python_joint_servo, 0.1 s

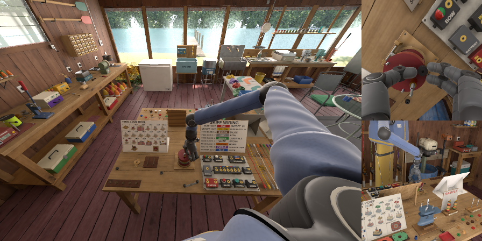R joints 86 49 -117 110 -62 -13 -45, 636 -313 103, 0 0 -100, -98 -22 0, 20, tips 0 -22 158, 15 20 160, -15 21 160. Torso joints 922. Base. Camera 137 -40 937, 72 -28 -63, -37 -93 0
arm.servo_j([1.495, 0.862, -2.050, 1.918, -1.079, -0.227, -0.777])
arm.gripper.move(0.020)
arm.move_thumb(0.000, -0.022, 0.158)
arm.move_index(0.015, 0.020, 0.160)
arm.move_middle(-0.015, 0.021, 0.160)
torso.move(0.922)
base.move(0.000, 0.000, 0.000)

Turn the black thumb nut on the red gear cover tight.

arm.servo_j([1.520, 0.853, -2.088, 1.922, -1.058, -0.218, -1.180])
arm.gripper.move(0.011)
arm.move_thumb(0.000, -0.017, 0.158)
arm.move_index(0.015, 0.016, 0.160)
arm.move_middle(-0.015, 0.016, 0.160)
